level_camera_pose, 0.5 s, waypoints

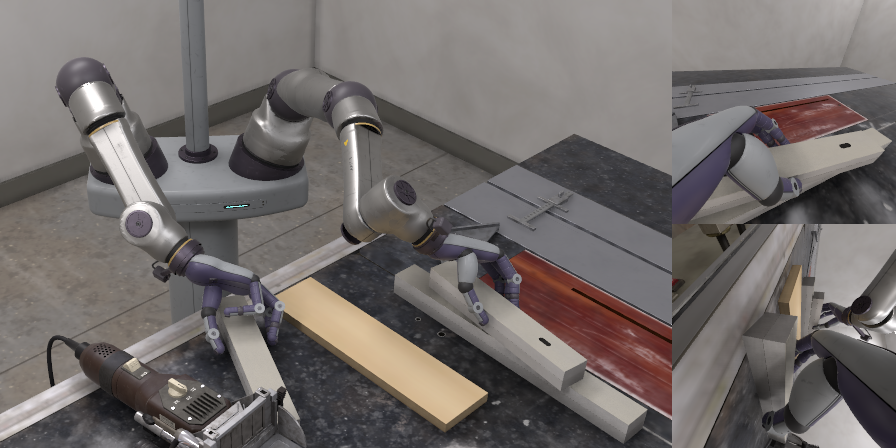R -109 1037 1229, 28 56 -78, 94 0 33, 71, tips 16 8 137, 27 97 138, 6 94 138, -11 31 88. L 297 995 1273, 35 77 -53, -82 -2 -57, 45, tips 17 -20 137, 25 -81 138, 6 -81 138, -15 -81 134. Camera 1934, 2 55 84, 100 -4 0
R473759557528556422594500533071t500500500i500500500m500500500r500500500 L574749568535577447418498443045t500500500i500500500m500500500r500500500

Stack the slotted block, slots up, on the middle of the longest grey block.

R473760556528556422594500533057t500507500i500493500m500490500 L574749568535577447418498443056t501508500i501492500m500493500r499493500
